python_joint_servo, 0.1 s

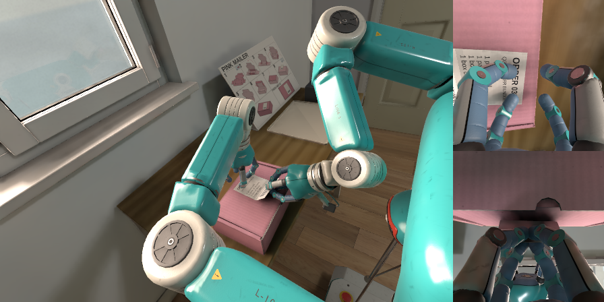R joints 124 19 -98 125 54 -91 90, 404 20 836, 81 6 -59, 36 74 57, 3, tips 0 -8 123, 7 0 124, 0 8 123, -7 0 123. L joints 93 26 -61 85 78 -100 -55, 510 24 831, 16 2 -99, 64 76 12, 39, tips 0 26 124, 26 0 123, 0 -26 123, -26 0 123. Torso joints 260. Base. Camera 205 341 1273, 57 -55 -61, -78 -59 -20
right.servo_j([2.156, 0.324, -1.707, 2.190, 0.948, -1.592, 1.578])
right.gripper.move(0.003)
right.move_thumb(0.000, -0.008, 0.123)
right.move_index(0.007, 0.000, 0.124)
right.move_middle(0.000, 0.008, 0.123)
right.move_ring(-0.007, 0.000, 0.123)
left.servo_j([1.626, 0.460, -1.068, 1.492, 1.358, -1.740, -0.956])
left.gripper.move(0.039)
left.move_thumb(0.000, 0.026, 0.124)
left.move_index(0.026, 0.000, 0.123)
left.move_middle(0.000, -0.026, 0.123)
left.move_ring(-0.026, 0.000, 0.123)
torso.move(0.260)
base.move(0.000, 0.000, 0.000)

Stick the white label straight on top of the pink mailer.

right.servo_j([2.153, 0.345, -1.716, 2.215, 0.920, -1.572, 1.564])
right.gripper.move(0.000)
right.move_thumb(0.000, 0.001, 0.118)
right.move_index(-0.006, 0.000, 0.116)
right.move_middle(0.000, -0.005, 0.116)
right.move_ring(0.004, 0.000, 0.116)
left.servo_j([1.627, 0.460, -1.067, 1.492, 1.358, -1.741, -0.956])
left.move_ring(-0.027, 0.000, 0.123)
